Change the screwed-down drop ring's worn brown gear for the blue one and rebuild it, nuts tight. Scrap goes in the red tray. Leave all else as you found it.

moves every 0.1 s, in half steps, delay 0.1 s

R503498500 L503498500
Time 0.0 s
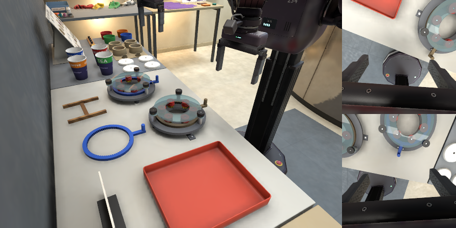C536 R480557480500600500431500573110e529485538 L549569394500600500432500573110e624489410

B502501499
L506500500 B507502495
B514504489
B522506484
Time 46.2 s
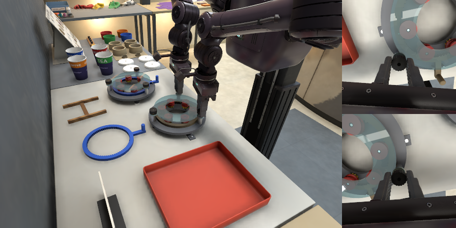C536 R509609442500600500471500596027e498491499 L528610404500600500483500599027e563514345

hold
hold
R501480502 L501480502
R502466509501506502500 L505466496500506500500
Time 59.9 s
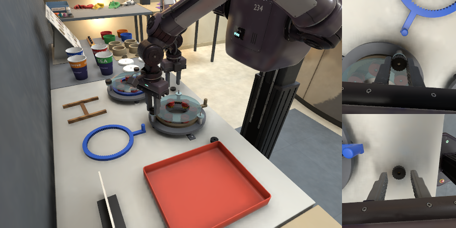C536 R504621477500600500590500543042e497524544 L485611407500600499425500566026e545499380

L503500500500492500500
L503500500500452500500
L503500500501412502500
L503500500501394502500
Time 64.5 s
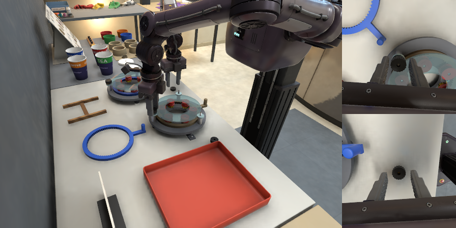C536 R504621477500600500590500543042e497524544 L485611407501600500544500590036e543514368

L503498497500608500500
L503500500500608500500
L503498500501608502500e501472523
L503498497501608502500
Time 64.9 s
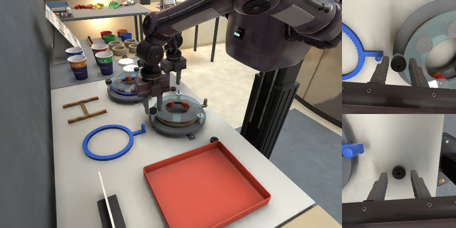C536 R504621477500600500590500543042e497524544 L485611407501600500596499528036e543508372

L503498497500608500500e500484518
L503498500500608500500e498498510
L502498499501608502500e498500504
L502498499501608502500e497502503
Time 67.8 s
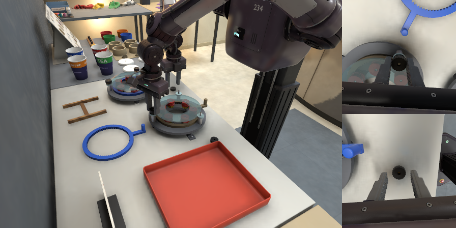C536 R504621477500600500590500543042e497524544 L485611407500600500425501566026e545499379

L503498500500412500500
L503498500500394500500
L503498500501392502500
L503498500501392502500
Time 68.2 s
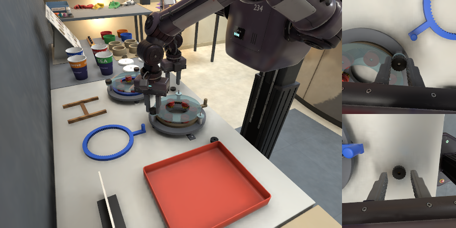C536 R504621477500600500590500543042e497524544 L485611407500600500401500516026e544504375

L503498500500392500500
L503498500500392500500
L503498500500392500500
L503498500500392500500
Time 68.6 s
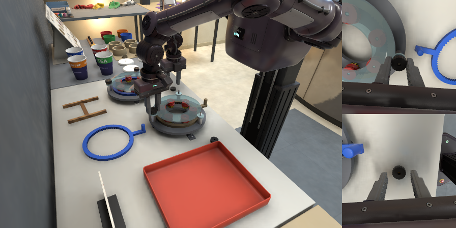C536 R504621477500600500590500543042e497524544 L485611407500600500422500438026e543510370

L503498500500392500500
L503498500498392501500e496526493
L503498500498392501500e497510500
L504498502500392500500e498502501
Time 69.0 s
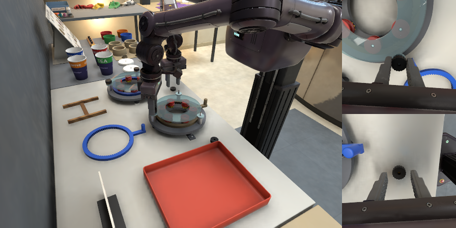C536 R504621477500600500590500543042e497524544 L485611407500600500494500400026e543517367

L504498502500392500500e498500504
L504498502500392500500e498500504
L504498502500392500500e497502505
L504498502499392498500e497502505
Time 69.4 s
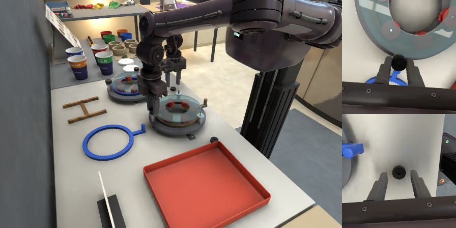C536 R504621477500600500590500543042e497524544 L485611407500600501570500429026e543517367

L504498502499392498500e495502507
L504498502499392498500e497502505
L504498502499392498500e496498508
L504498502499392498500e497502505
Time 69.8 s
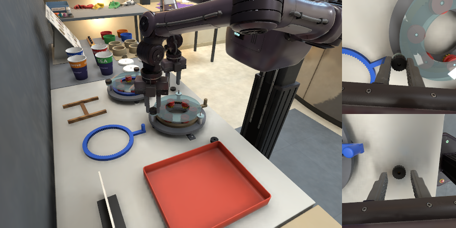C536 R504621477500600500590500543042e497524544 L485611407499600500600501504026e543517366

L504498502502392499500e495498509
L504498502502392499500e497502505
L503498500502392499500e495504507
L503498500502392499500e497506503
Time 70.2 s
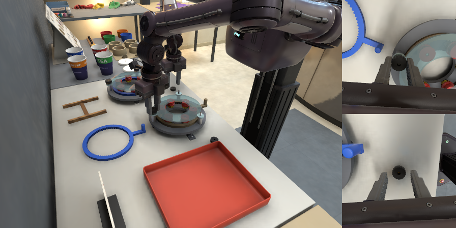C536 R504621477500600500590500543042e497524544 L485611407500600500564500577026e543517367

L503498500500392500500e497506503
L503498500500392500500
L503498500500400500500e498524494
L503500500501438502500
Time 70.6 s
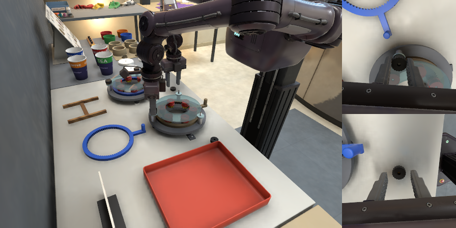C536 R504621477500600500590500543042e497524544 L485611407500600499485501599026e543518366

L503500500501478502500
hold
hold
L503500500500502500510
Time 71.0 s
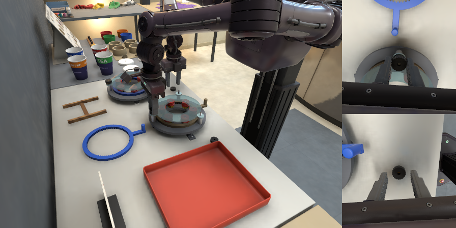C536 R504621477500600500590500543042e497524544 L485611407500600500458500591026e543520366

hold
hold
hold
L502498499500506500500
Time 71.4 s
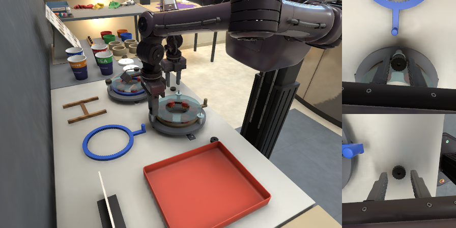C536 R504621477500600500590500543042e497524544 L485611407500600500459500591036e543520366

L502498499500546500500e499484508
L504498499501588502500
L504498499500604500500
L503498497500608500500e499474517
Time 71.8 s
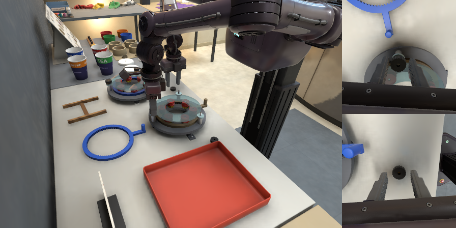C536 R504621477500600500590500543042e497524544 L485611407500600500493500600036e543517366

L502498499500608500500
L503498500500608500500
L503498500500608500500e501472520
L503498497500608500500
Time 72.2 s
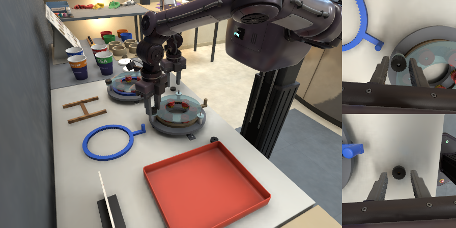C536 R504621477500600500590500543042e497524544 L485611407500600500569500572036e543512370

L504498499500608500500
L504498499500608500500e502470524
L502498499501608502500e501478520
L502498499501608502500e498494510
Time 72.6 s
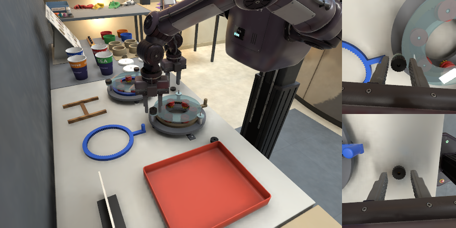C536 R504621477500600500590500543042e497524544 L485611407500600500600500497036e544505374

L504500499500608500500e497500505
L504500499500608500500e497504503
L502498499500608500500e497506503
L502498499500608500500e498502504
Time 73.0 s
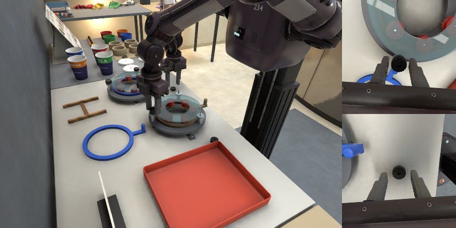C536 R504621477500600500590500543042e497524544 L485611407500600500565500424036e544503375

L503498500501608502500e498500504
L503498500501608502500e498502501
L503498497500608500500e496506501
L503500497500608500500e495504504
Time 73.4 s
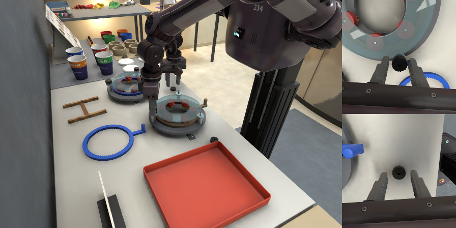C536 R504621477500600500590500543042e497524544 L485610407500600500487500401036e544503375

L503500500500608500500e497502505
L503498500500608500500e498502504
L503498500500608500500e497504503
L504498499500608500500e497502503
